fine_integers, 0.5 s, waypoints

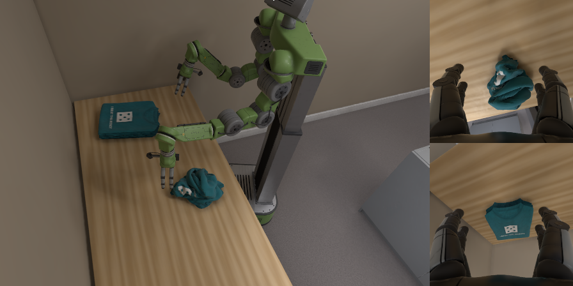R 518 -140 1071, 31 0 -95, 0 100 0, 126, tips 18 -74 147, 18 74 147, -18 74 147, -18 -74 147. L 529 439 1002, 0 0 -100, 0 -100 0, 126, tips 18 74 147, 18 -74 147, -18 -74 147, -18 74 147. Base. Camera 412 1231 2100, -7 -67 -74, -100 1 8
51841,-14027,107096,27,28260,11,12610,1842,-7386,14666,1842,7367,14673,-1842,7367,14673,-1842,-7369,14672,52910,43922,100161,-31414,9,17,12610,1842,7400,14657,1842,-7407,14654,-1842,-7407,14654,-1842,7407,14654,0,0,0

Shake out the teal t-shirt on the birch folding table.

51850,-14033,107096,-89,28293,-4,12610,1842,-7383,14668,1842,7364,14674,-1842,7364,14674,-1842,-7364,14674,52638,43003,97361,-31423,5,33,10711,1842,6172,14662,1842,-5998,14791,-1842,-5998,14791,-1842,5997,14791,0,0,0
